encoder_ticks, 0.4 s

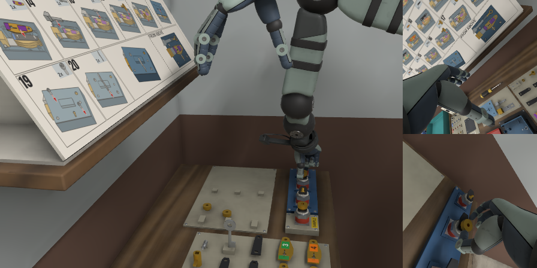R joints 117 16 -6 114 38 -7 96, 334 -436 853, -1 0 -100, -43 -90 0, 16, tips 14 19 90, 14 60 92, 5 37 56, -8 35 49. L joints 164 1 45 99 42 -30 6, 487 21 1233, 0 0 -100, -100 0 0, 81, tips 13 10 103, 18 -89 104, 3 -89 105, -11 -90 102. Torso joints 775. Base. Camera 494 502 1320, 10 -93 -34, -99 -9 -6
3375,2226,1979,3341,2484,1970,3135,16,14,19,90,14,60,92,5,37,56,-8,35,49,3916,2060,2564,3179,2524,1703,2122,81,13,10,103,18,-89,104,3,-89,105,-11,-90,102,775,0,0,2048

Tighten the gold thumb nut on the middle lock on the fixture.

3392,2248,1872,3501,2325,2451,2682,16,14,19,90,14,60,92,5,37,62,-8,34,55,3915,2059,2564,3179,2524,1704,2122,81,13,10,103,18,-89,104,3,-89,105,-11,-90,102,776,0,0,2048
